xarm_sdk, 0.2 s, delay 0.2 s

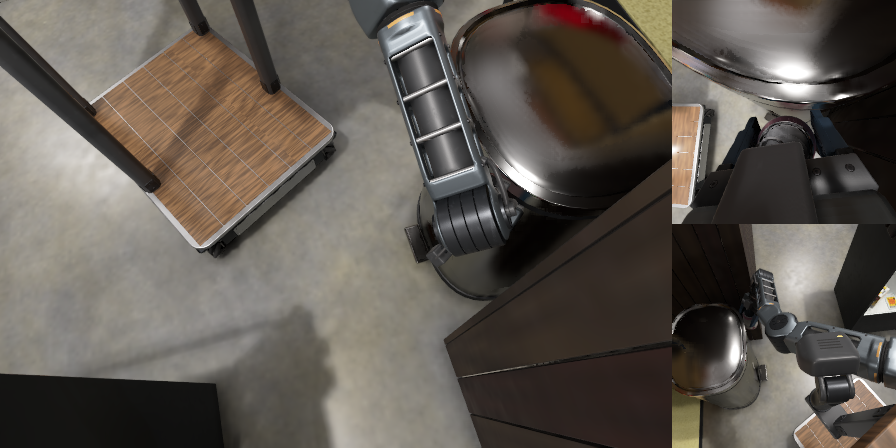R 918 160 598, -11 60 -79, 98 18 0, 72. Camera 993 -180 1217, -34 20 -92, 69 71 -10
arm.set_servo_cartesian([918.0, 160.1, 598.0, -180.0, -37.4, 100.2])
arm.set_gripper_position(651)

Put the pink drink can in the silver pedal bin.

arm.set_servo_cartesian([917.2, 163.2, 612.3, -180.2, -37.9, 101.2])
arm.set_gripper_position(617)
